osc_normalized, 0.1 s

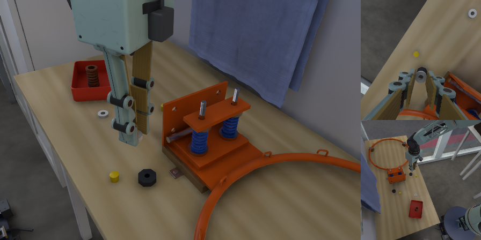R 658 544 140, 1 0 -100, -45 89 0, 24. Camera 1007 358 465, -61 50 -62, 60 80 5

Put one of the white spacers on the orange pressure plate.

[0.025, 0.114, 0.092, -0.005, 0.002, -0.098, 0.80]
